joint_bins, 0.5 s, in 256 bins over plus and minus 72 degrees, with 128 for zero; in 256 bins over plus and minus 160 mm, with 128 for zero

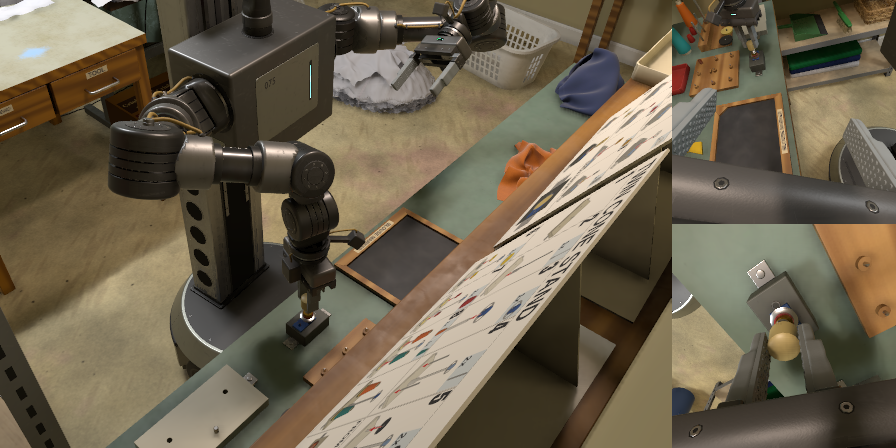R joints 130 46 -128 119 -72 20 -89, 457 -349 90, 0 0 -100, 91 -41 0, 25. L joints 86 43 -39 125 -65 32 -104, 397 89 309, -9 -87 -48, -89 29 -36, 110. Torso joints 581. Base. Camera 913 -952 980, -41 61 -68, 81 58 4

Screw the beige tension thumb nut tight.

126 129 131 128 125 128 233 45 128 128 128 128 128 128 128 255 128 128 128 128
